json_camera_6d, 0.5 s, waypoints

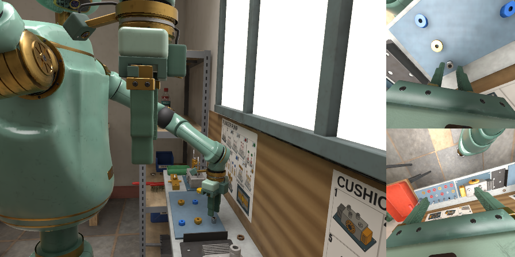R -57 14 315, -3 99 16, -10 -16 98, 110. L 74 295 919, -4 99 16, 58 -11 81, 29. Base. Camera 480, 3 -99 -16
{"right": {"position": [-0.057, 0.014, 0.315], "rotation": [-0.994, -0.015, -0.106, -0.103, -0.161, 0.982], "gripper": 0.110}, "left": {"position": [0.074, 0.295, 0.919], "rotation": [-0.816, -0.126, 0.565, 0.577, -0.106, 0.810], "gripper": 0.029}, "base": [0.000, 0.000, 0.000]}

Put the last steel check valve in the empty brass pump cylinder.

{"right": {"position": [-0.057, 0.014, 0.315], "rotation": [-0.994, -0.015, -0.106, -0.103, -0.161, 0.982], "gripper": 0.110}, "left": {"position": [0.075, 0.316, 0.920], "rotation": [-0.816, -0.126, 0.564, 0.577, -0.106, 0.810], "gripper": 0.029}, "base": [0.000, 0.000, 0.000]}
